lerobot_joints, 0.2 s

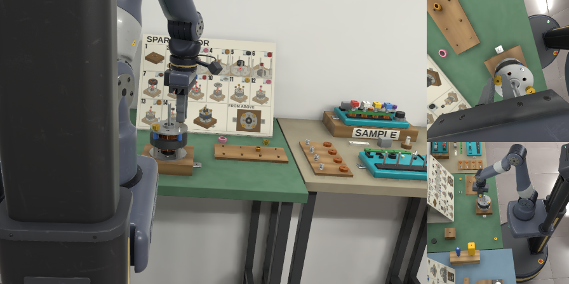R joints 27 26 112 0 42 74, 359 -152 124, 0 0 -100, -98 19 0, 18. Torso joints 521. Base. Camera -681 -148 491, 92 -8 -38, -6 -100 7
{"j1.pos": 27.1, "j2.pos": 25.8, "j3.pos": 112.1, "j4.pos": 0.1, "j5.pos": 42.0, "j6.pos": 73.8, "grip.pos": 16, "t1.pos": 521.3, "forward.pos": 0.0, "left.pos": 0.0, "turn_left.pos": 0.0}

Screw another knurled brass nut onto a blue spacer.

{"j1.pos": 27.0, "j2.pos": 26.0, "j3.pos": 112.1, "j4.pos": 0.0, "j5.pos": 41.8, "j6.pos": 100.5, "grip.pos": 0, "t1.pos": 521.2, "forward.pos": 0.0, "left.pos": 0.0, "turn_left.pos": 0.0}
